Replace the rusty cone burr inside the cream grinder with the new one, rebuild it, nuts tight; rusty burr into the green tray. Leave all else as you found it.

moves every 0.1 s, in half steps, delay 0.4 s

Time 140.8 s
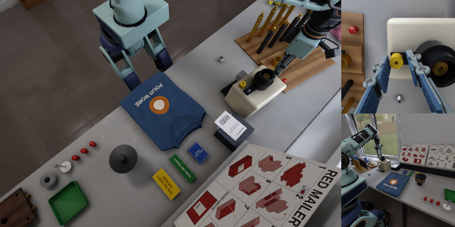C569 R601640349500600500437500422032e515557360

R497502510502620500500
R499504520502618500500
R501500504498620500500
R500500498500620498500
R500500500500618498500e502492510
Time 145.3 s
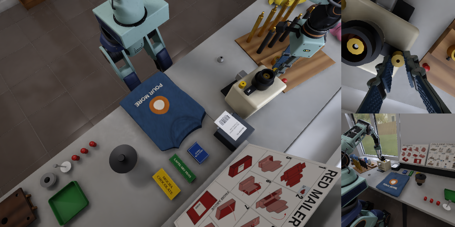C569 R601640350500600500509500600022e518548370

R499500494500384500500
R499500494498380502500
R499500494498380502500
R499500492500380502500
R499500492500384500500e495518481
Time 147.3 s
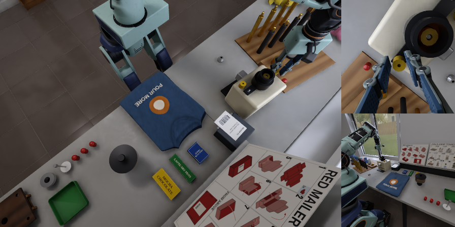C569 R601640349500600500401500514032e516553364

R502498500500618500500
R500500500500620498500
R500500502500616498500
R500500500500620500500e506496515
R502500500500618500500
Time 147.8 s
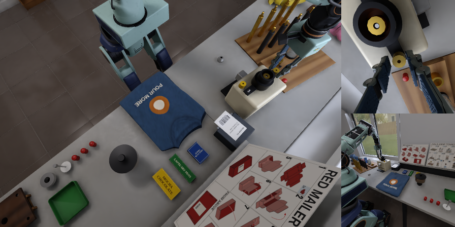C569 R601640349500600500469500595032e518549369

R500502502500616500500
R500500502500616498500
R500500500500618498500
R500500500500618500500
R502498502500618500500
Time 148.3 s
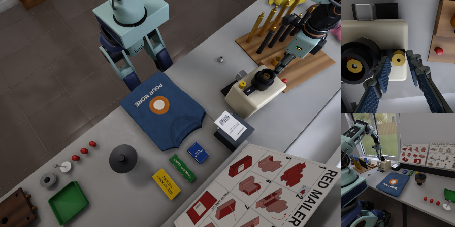C569 R601640349500600500573500568032e520547374

R500500502500618500500
R498500500500610498500
R500500500500570500500
hold
hold
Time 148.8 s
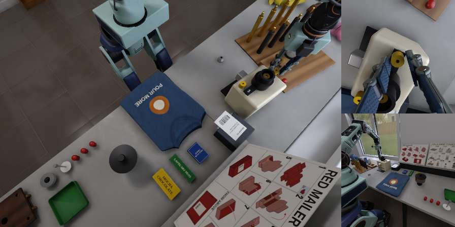C569 R601640350500600500593500464032e522546380

hold
R500500500500500500478
hold
hold
hold
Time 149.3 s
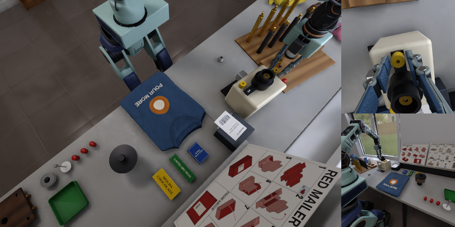C569 R601640349499600500562501422032e524546382

hold
hold
R500500498500492500500
R500500498500454500500
R500500498498412500500e489498480
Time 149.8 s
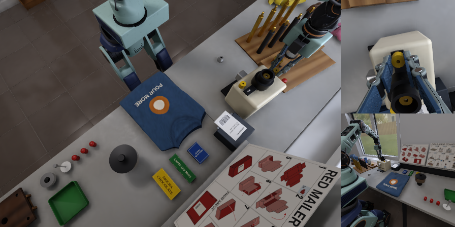C569 R601640349499600500562501422023e524546382

R500500498500394500500
R500498498500390500500
R501498496500388500500
R501498496500390500500
R501498496500390500500
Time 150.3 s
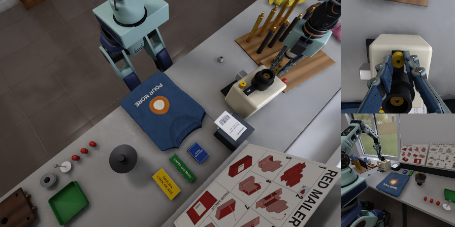C569 R601640350499600500585500447022e523546380

R501498496500390500500
R501498496500388500500
R501498496500390502500
R501498496500392502500
R501498496500390500500e491512476
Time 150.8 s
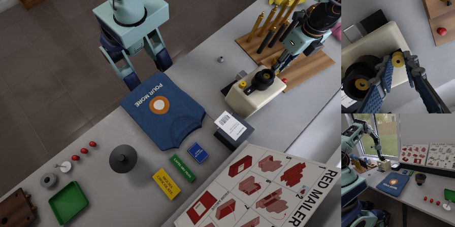C569 R601640350500600500589500546022e520546375

R501498496498388500500
R501498496498388500500
R501498496500390500500
R501496494500388500500
R501496496498392500500
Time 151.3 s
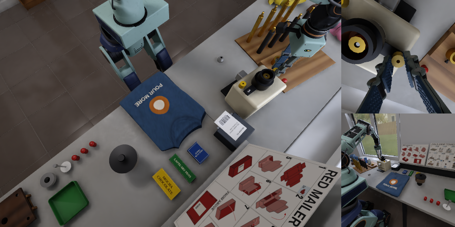C569 R601640350500600501504499600022e518549370

R501496496498388500500
R499496494498390500500e493514479
R499496494498388500500
R499496494500390500500
R499496494498392502500
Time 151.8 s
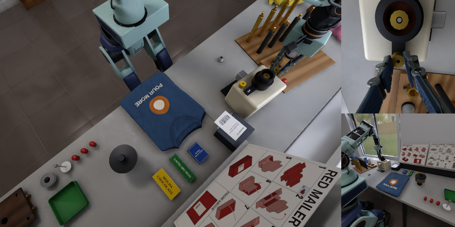C569 R601640350500600501421500562022e516551366

R499496496498390500500
R499496494500398500500
R499496496500436502500
hold
R499500496498498500500
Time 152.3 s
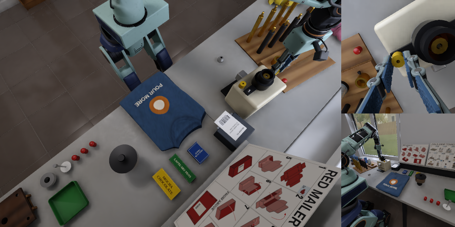C569 R601640350500600501411500454022e515555362

hold
hold
R499488496
R499480492
R511484469
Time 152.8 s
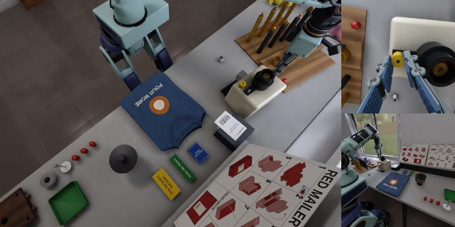C569 R601639350500600501444500417022e515556360

R521502453
R523526453
R515538468
R509532483
R505520495
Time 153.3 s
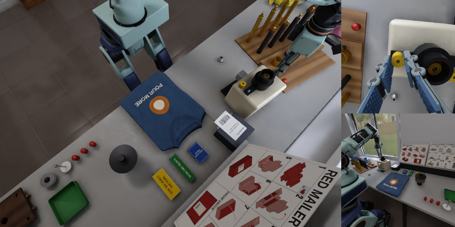C569 R602636347500600500444500417022e516556361

R502514500
R500510500
R500506500
hold
hold
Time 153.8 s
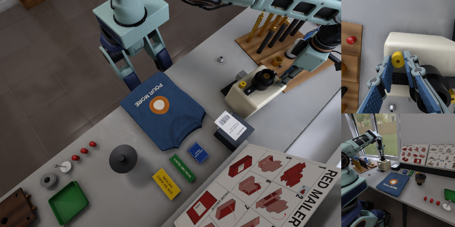C569 R606643339500600500444500417022e521567363

R500504500500500500510
hold
hold
hold
R500488502
R500472502
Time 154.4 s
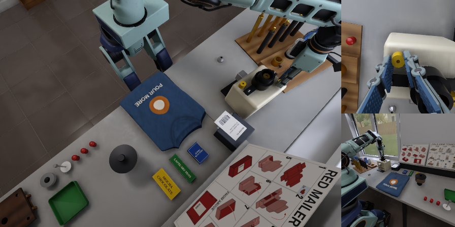C569 R606644339500600500444500417022e521567363

R494448501
R482426501
R460418498500500500540e455440479
R431432500500500500540
R421458498500502500540
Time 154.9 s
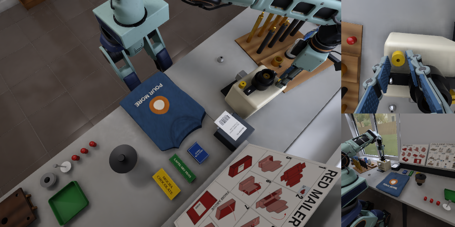C569 R606642339500600500444500417032e521566363

R429478499502502502535
R451492501502500502500
R480500501
hold
hold
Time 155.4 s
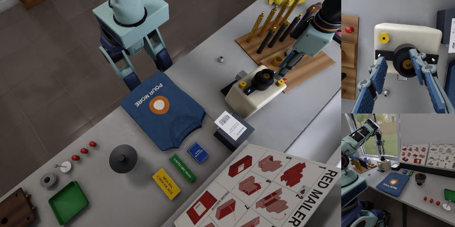C569 R593625339501600499443500418052e506548357

hold
R502526502
R503550505
R503548505
R502528502
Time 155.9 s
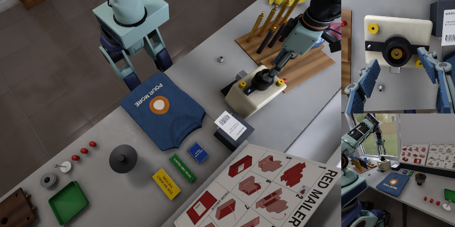C569 R587624339500600500443500418075e500544355

R500516500
R500510500
hold
hold
R500500500500500500471
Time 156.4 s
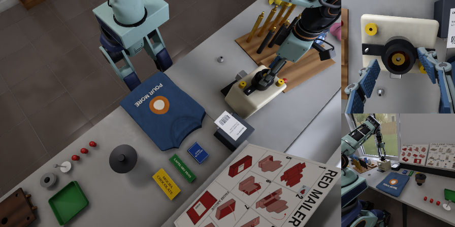C569 R587633340500600500443500418075e502547354

hold
hold
hold
hold
hold
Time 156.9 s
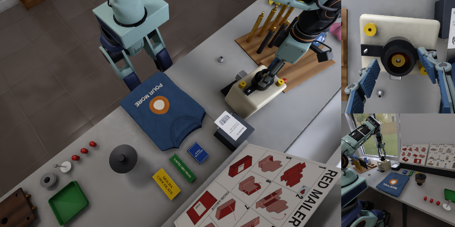C569 R587634340500600500443500418074e502547354

hold
hold
R498472500500500500490
R498444500
R498424500
R495424505
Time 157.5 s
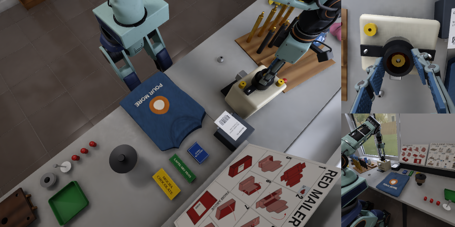C569 R587634340500600500443500418052e502547354

R468446523e465464503
R439478539e436450496
R424510547
R421532551
R424548549
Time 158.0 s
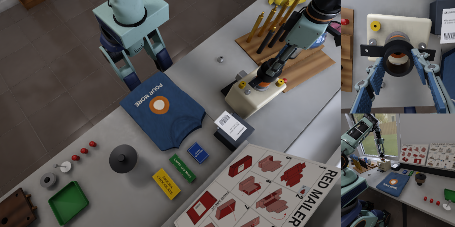C569 R586618341500600500443500418052e500542357

R426556547
R430562546
R435566541
R439574539
R444578536
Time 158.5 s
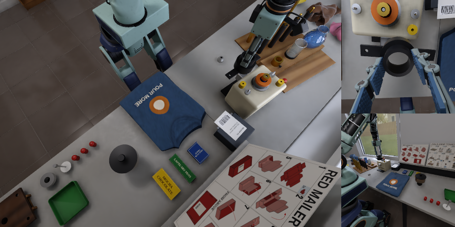C569 R565625354500600499443500418052e482529357

R451584531
R460586526
R468592521
R475592516
R486578510
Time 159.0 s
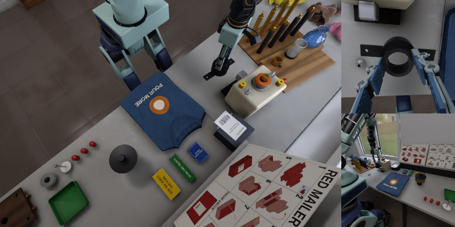C569 R548645365500600500443500418052e475525358

R493564505
R498542502
R498524500
R498514500
R500508500e501508494
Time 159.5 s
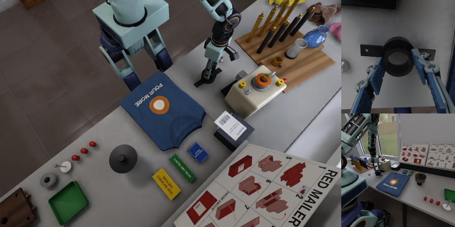C569 R541668369499600500443500418052e483532354

hold
hold
R500500500
hold
hold
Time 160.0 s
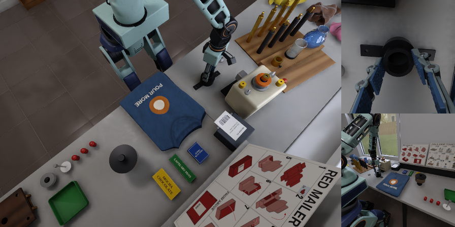C569 R541673369500600500443500418052e487535353

hold
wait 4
R500500500500500500523
hold
hold
hold
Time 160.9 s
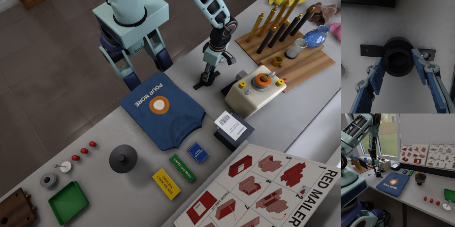C569 R541673370500600500443500418052e486536353

hold
R500490500
R500474500
R507448495500520500500
R518424491500552500500
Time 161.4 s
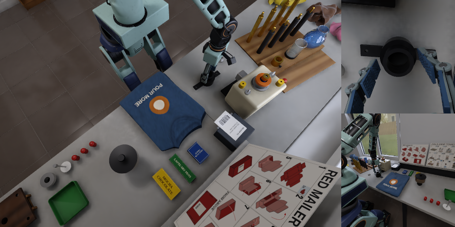C569 R541673370500600500443500418075e486535353

R529412480500574500500
R540408474500584500500
R552414467502586498500
R562418465502586498500
R565428459500584500500
